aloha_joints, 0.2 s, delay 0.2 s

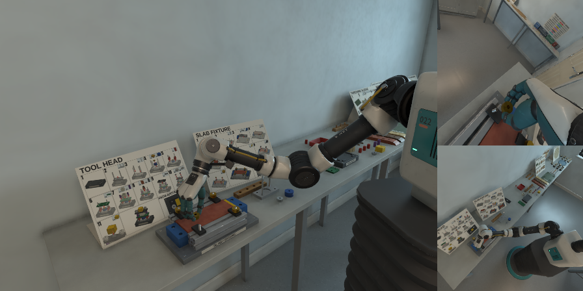R joints 36 19 76 44 -88 -46, 577 -296 135, 0 -1 -100, 70 72 -1, 19, tips 15 28 124, 23 64 126, 6 62 125, -10 43 56, -22 42 51. Torso joints 461. Base. Camera 570 498 664, -10 -93 -35, -99 12 -4
[0.629, 0.329, 1.329, 0.763, -1.531, -0.795, 0.20, 0.015, 0.028, 0.124, 0.023, 0.064, 0.126, 0.006, 0.062, 0.125, -0.010, 0.043, 0.056, -0.022, 0.042, 0.051, 0.461, 0.000, 0.000, 0.000]

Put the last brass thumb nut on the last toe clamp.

[0.599, 0.330, 1.354, 0.766, -1.523, -0.790, 0.05, 0.016, 0.042, 0.120, 0.022, 0.056, 0.123, 0.006, 0.056, 0.123, -0.010, 0.042, 0.056, -0.022, 0.042, 0.051, 0.461, 0.000, 0.000, 0.000]
